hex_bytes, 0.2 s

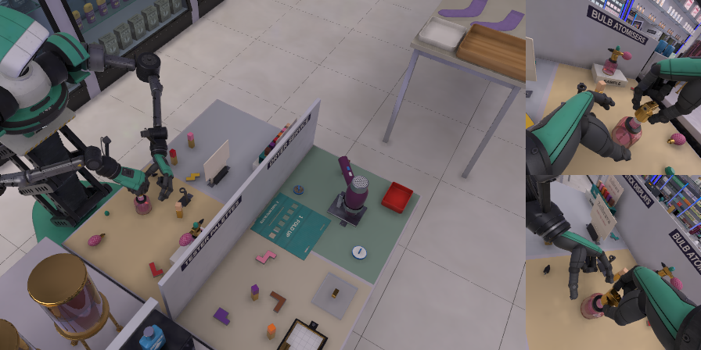R -389 1286 957, 0 100 0, 100 0 6, 11, tips 17 28 124, 16 64 125, 6 45 63, -10 43 56, -22 41 51. L -361 1334 996, -47 50 -73, -84 0 54, 88, tips 15 5 125, 23 -98 126, 6 -98 125, -10 -40 66, -21 -39 60. Base. Camera 1397, 3 78 63, 100 -3 0

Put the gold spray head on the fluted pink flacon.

80080583F800800800FFF80080080080080080080080080080080080080080080080080080080080080014D800800800800800800800800800800800800800800800800800800
